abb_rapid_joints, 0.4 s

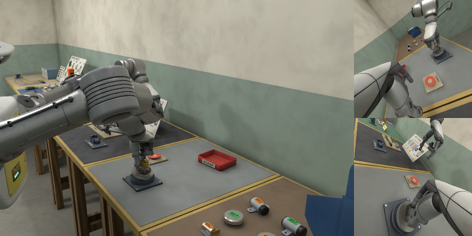R joints 110 47 -103 108 -84 31 -158, 515 44 70, 0 0 -100, 48 88 0, 0, tips 18 40 120, 19 61 121, 7 47 71, -11 45 63. L joints 53 80 -28 113 108 -73 -14, 585 323 159, 1 -2 -100, -50 87 -2, 44, tips 12 -9 134, 16 -93 135, 7 -47 80, -10 -43 71. Torso joints 565. Base. Camera 421 -1002 556, 20 93 -29, 98 -22 -1
T_ROB_R: MoveAbsJ [109.6,47.4,-102.6,107.6,-84.1,30.5,-158.2], vmax, fine, tool0;
T_ROB_R: g_MoveTo 0.0;
T_ROB_R: Set_thumb [18.1,40.2,120.4];
T_ROB_R: Set_index [19.3,61.2,121.1];
T_ROB_R: Set_middle [7.0,47.4,71.3];
T_ROB_R: Set_ring [-11.0,45.1,63.3];
T_ROB_L: MoveAbsJ [53.4,80.2,-27.8,112.6,108.4,-73.3,-14.0], vmax, fine, tool0;
T_ROB_L: g_MoveTo 44.5;
T_ROB_L: Set_thumb [11.8,-9.2,133.7];
T_ROB_L: Set_index [16.1,-92.8,135.4];
T_ROB_L: Set_middle [6.9,-46.9,80.5];
T_ROB_L: Set_ring [-10.5,-43.2,71.3];
Set_torso [565.5];
Set_base [0.0,0.0,0.0];

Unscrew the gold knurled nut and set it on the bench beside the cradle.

T_ROB_R: MoveAbsJ [109.2,47.6,-102.5,107.3,-83.6,30.6,-158.7], vmax, fine, tool0;
T_ROB_R: g_MoveTo 15.1;
T_ROB_R: Set_thumb [16.1,28.1,123.2];
T_ROB_R: Set_index [17.7,70.2,123.8];
T_ROB_R: Set_middle [6.9,47.3,80.0];
T_ROB_R: Set_ring [-11.0,43.4,71.4];
T_ROB_L: MoveAbsJ [53.3,80.4,-27.8,112.7,108.5,-73.3,-14.0], vmax, fine, tool0;
T_ROB_L: g_MoveTo 44.4;
T_ROB_L: Set_index [15.8,-92.4,135.1];
T_ROB_L: Set_middle [6.9,-46.9,80.7];
T_ROB_L: Set_ring [-10.5,-43.2,70.7];
Set_base [0.1,0.1,0.0];
